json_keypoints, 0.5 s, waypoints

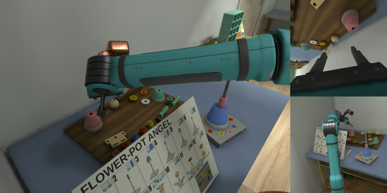R 819 321 186, 58 -34 -74, 50 87 0, 73. Base. Camera 309 607 586, 59 -56 -58, -68 -73 1
{"arm": {"points": [749.5, 361.0, 275.7, 795.5, 280.3, 186.5, 842.2, 361.2, 186.3]}, "base": [0.0, 0.0, 0.000]}

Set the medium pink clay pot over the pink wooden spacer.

{"arm": {"points": [818.9, 405.5, 186.3, 865.5, 325.2, 97.0, 912.0, 406.3, 97.3]}}
